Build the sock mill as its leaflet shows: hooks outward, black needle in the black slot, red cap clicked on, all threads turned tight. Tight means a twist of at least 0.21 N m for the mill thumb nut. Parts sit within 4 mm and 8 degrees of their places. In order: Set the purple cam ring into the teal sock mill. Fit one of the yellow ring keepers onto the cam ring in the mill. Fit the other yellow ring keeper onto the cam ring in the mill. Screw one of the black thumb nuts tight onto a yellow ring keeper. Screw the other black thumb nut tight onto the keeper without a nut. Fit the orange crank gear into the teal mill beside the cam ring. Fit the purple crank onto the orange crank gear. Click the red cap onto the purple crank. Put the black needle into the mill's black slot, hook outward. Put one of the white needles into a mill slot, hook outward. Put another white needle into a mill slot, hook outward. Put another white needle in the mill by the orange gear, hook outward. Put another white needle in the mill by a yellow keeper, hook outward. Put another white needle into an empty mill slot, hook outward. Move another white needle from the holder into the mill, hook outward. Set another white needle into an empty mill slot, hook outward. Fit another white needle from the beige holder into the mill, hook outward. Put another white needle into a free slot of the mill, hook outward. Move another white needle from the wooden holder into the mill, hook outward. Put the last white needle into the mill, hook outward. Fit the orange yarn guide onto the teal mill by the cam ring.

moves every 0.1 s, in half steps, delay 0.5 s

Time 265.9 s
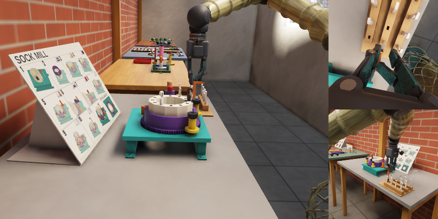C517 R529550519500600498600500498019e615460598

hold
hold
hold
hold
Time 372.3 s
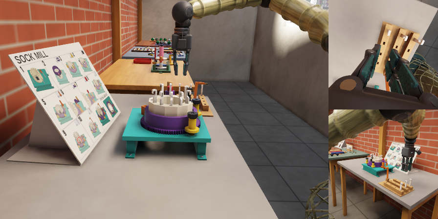C517 R517546548500600498600500497023e622464602

hold
R499498497
hold
R499498495
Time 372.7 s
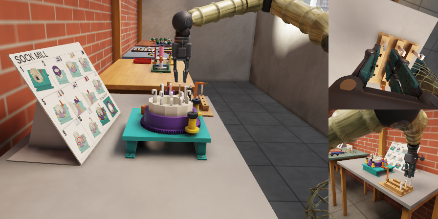C517 R517552552500600500600500497023e623467603

hold
hold
hold
R502522501
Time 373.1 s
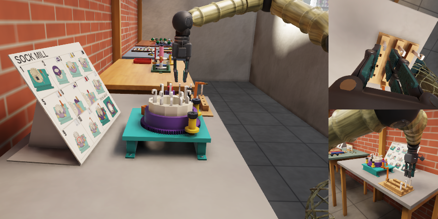C517 R517552552500600500600500497023e622467603

R500544500499500502497e494520506
R500550500
R500540500
R501522498
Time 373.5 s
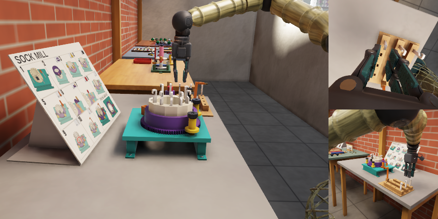C517 R517552551500600500600500497023e622466603

hold
hold
R501498498500500500480
hold
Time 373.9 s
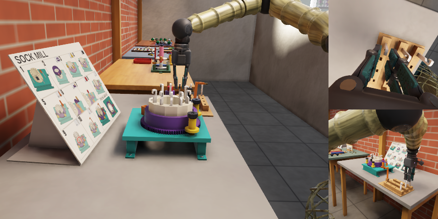C517 R517562552500600499600500497020e620469603

hold
hold
hold
hold
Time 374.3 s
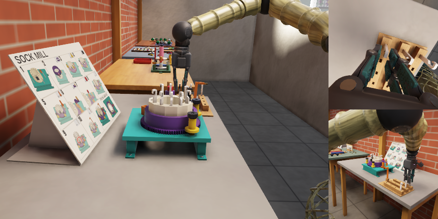C517 R517562551499600499600501497019e620469603

hold
hold
R502500501
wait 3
R501488498
R501476498
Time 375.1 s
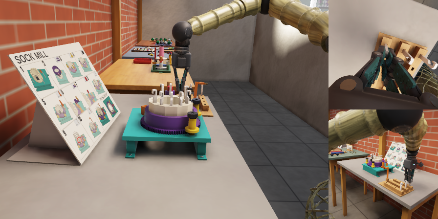C517 R517562551499600499600501497005e620469603

R500466500
R499460495501502498500
R494442478501510498500e494476490
R486428455500518500500
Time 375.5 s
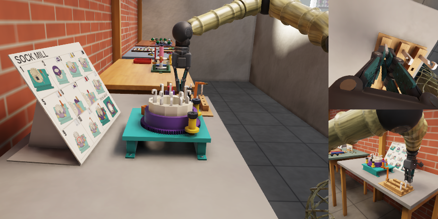C517 R517562552499600499600501497005e621469604

R478422430500528500500
R474426409500536500500
R469434397500540500500e442424444
R469440393500542500500e441428439
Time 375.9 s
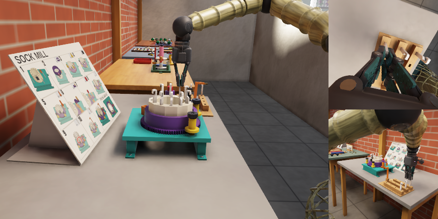C517 R517555551500600500600500495005e621466603

R467446392498544499500e439430433
R467452389497546501500e440432427
R468456387499546502500e442434421
R468458387499546502500e442438416
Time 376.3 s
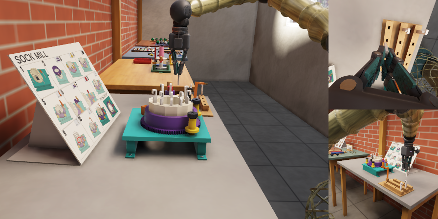C517 R512539535500600500596500473005e612451593

R466462386498548499500e443440410
R464466385497548501500e445446407
R463472382499548502500e446450400
R464476385499546502500e448454397
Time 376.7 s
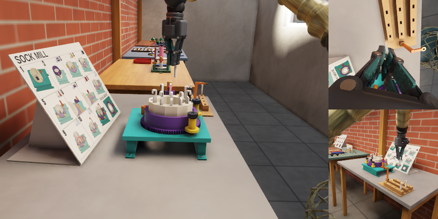C517 R506528512500600500582500443005e599436577

R465482383499548502500e450460393
R465490383500548500500e451468392
R463502382499548502500e450476386
R463514387499546502500e452484390
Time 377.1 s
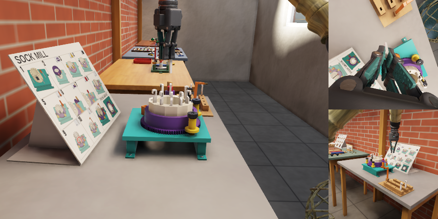C517 R498520487500600500558500418005e586423556

R471536405497538501500
R480552431497528501500
R489554464499518502500
R495544488
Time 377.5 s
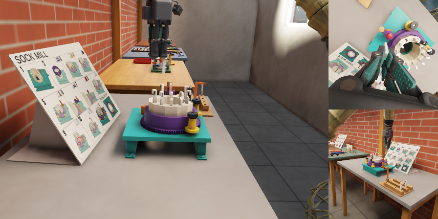C517 R491517462500600500525500403005e575416531

R499524497
R500508500
hold
hold
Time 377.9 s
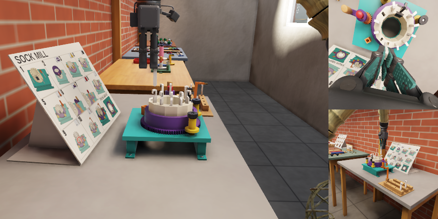C517 R485525443500600499500499400005e567416514

hold
hold
R501502503
hold
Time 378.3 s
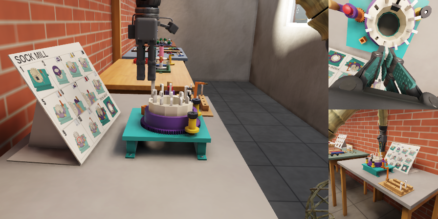C517 R485530442499600499498499400005e566417514

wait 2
R499502497500502500500
R498506499
R498510499500502500500
R500514500
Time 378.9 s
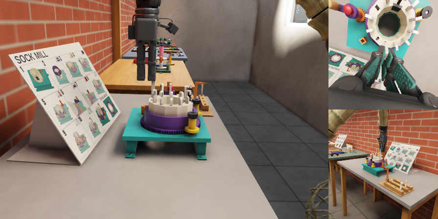C517 R485530443499600499498499400005e566417514

R501520498e491510504
R500524500
R500530500
R500532500
R501530498
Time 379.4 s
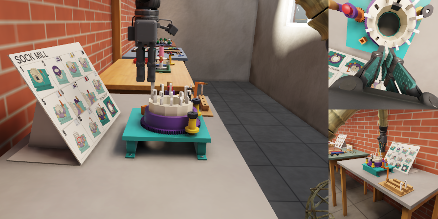C517 R485532443499600499497499400005e565418513

R500524500
R500514500
hold
hold
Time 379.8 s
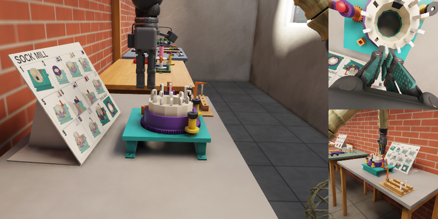C517 R485538443500600499497499400005e562420513

R501502498500500500510
R501502498500500500506
hold
hold
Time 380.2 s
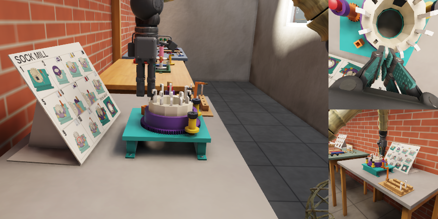C517 R485542443500600499497499400005e561421512

hold
R500498500
hold
hold
hold
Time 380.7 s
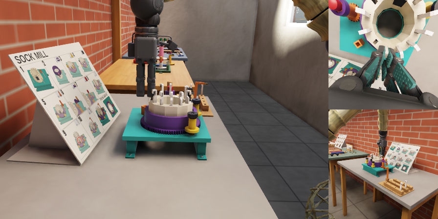C517 R485542443500600499497499400012e561421512

hold
R500486500
R500470500
R501456498e515488511
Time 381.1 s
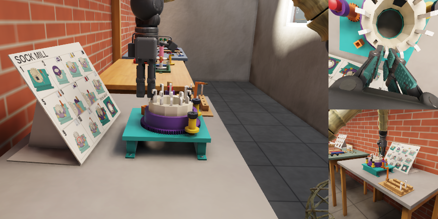C517 R485542443500600499497499400012e561421512

R502450504500498500500
R510446527500490500500
R522446554500478500503
R536460583500466500500e546496593
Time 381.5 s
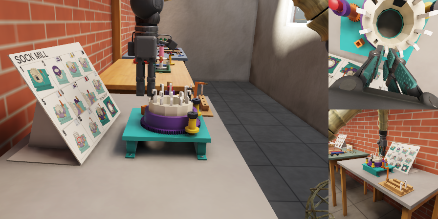C517 R485539443499600499497499400012e562420512

R544478601500458500504e550508611
R544494608500456500500e552518615
R546500609501454498500e555524614
R548506610501454498500e557532611
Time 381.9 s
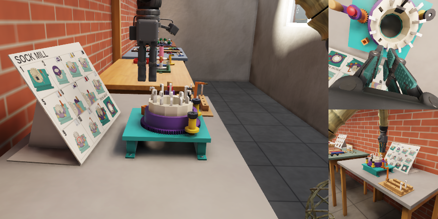C517 R487528448499600499505499400012e569416520

R547510612501454498503e560536608
R547514612501454498500e562542605
R548518610501454498500e564548601
R548522610501454498500e569554597
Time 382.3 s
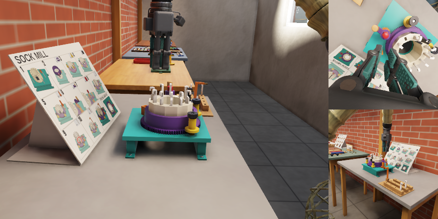C517 R496525471499600499536499407016e580419544

R546522609503454499504e570558591
R544526608503454499500e572564587
R545528606501454498500e574570584
R547532607501454498500e577576579
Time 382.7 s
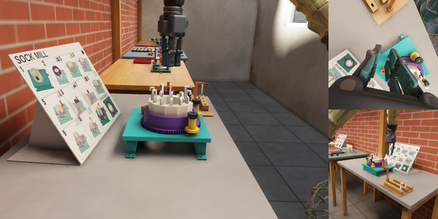C517 R506528495499600498566499425019e594429568

R547536607503456499500e580580573
R543542603503458499500e575584566
R541546597503458499500e574590560
R537550585503464499500
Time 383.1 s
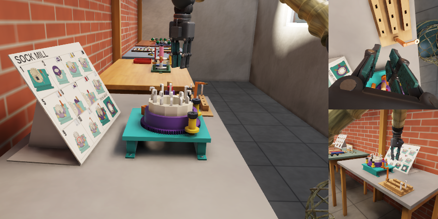C517 R516533518499600498587500451023e610443587

R529552567503472499500
R517546542503482499500
R509538524501490498500
R504522509
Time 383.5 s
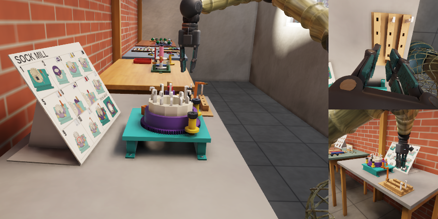C517 R525541540499600499598500481023e627462602

R501508503502498501500
hold
R501498498
hold
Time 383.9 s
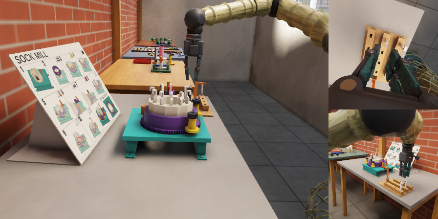C517 R530551551500600499600500496023e634473608

hold
hold
R499498497
hold
